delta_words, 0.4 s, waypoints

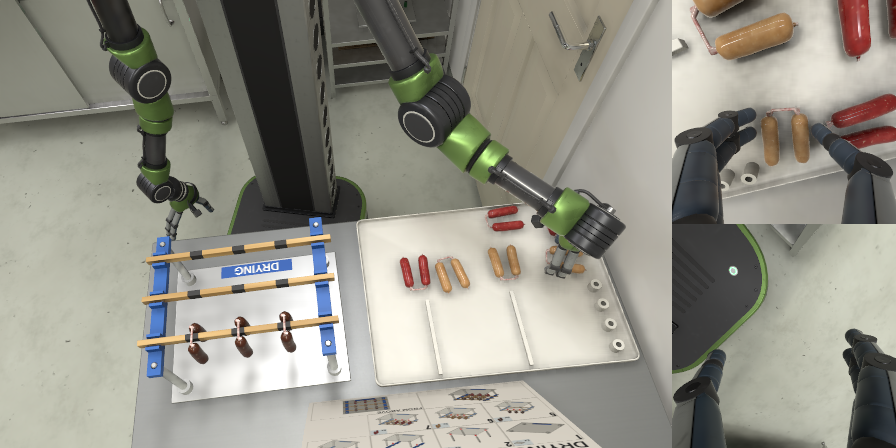R -532 1337 796, -12 99 -12, -69 -17 -70, 126, tips 0 -75 146, 12 74 147, -12 74 147. L 415 1008 490, -1 100 0, 34 0 94, 60, tips 0 39 145, 12 -38 147, -12 -38 147. Base. Camera 1820, -5 87 50, 100 6 0

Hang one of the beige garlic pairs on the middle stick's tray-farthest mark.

R tipaway 0t500500500i500500500m500500500 L down 9 tipaway 0 close 1t500498500i500502500m500502500 B500500500
